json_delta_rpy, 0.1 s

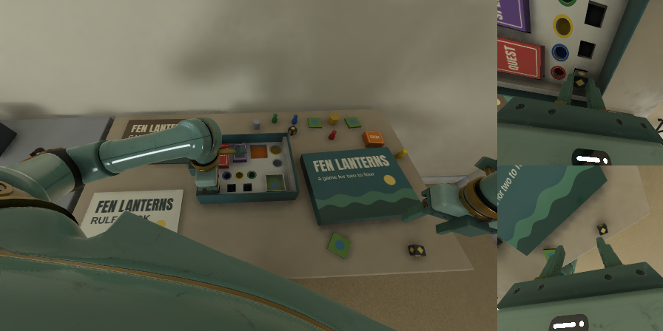R 384 -291 133, 1 0 -100, 1 -100 0, 60. L 330 216 52, -1 1 -100, -91 -41 0, 24. Base. Camera 128 25 564, 49 20 -85, 37 -93 0

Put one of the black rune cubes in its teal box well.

{"left": {"position": {"x": 0.0, "y": -0.1, "z": -4.6}, "grip": 0.00}}
